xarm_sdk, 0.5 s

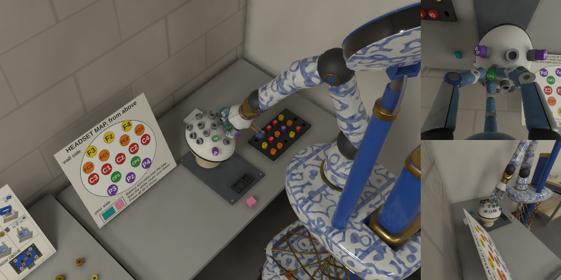R 447 179 976, 47 6 -88, 26 94 20, 20, tips 0 -19 146, 17 10 145, -14 8 146. Base. Camera -400 913 2331, 49 -37 -79, -61 -79 -1
arm.set_servo_cartesian([446.7, 179.2, 976.3, 167.1, 25.2, 158.8])
arm.set_gripper_position(123)
arm.move_thumb(0.0, -19.2, 146.0)
arm.move_index(16.6, 9.7, 145.5)
arm.move_middle(-14.2, 8.0, 145.7)
base.move(0.0, 0.0, 0.0)

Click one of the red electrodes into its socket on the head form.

arm.set_servo_cartesian([424.6, 134.5, 980.9, 169.7, 21.8, 162.3])
arm.set_gripper_position(154)
arm.move_thumb(0.0, -20.9, 146.1)
arm.move_index(17.7, 10.2, 145.8)
arm.move_middle(-17.8, 10.3, 146.2)
base.move(0.1, -0.1, 0.0)
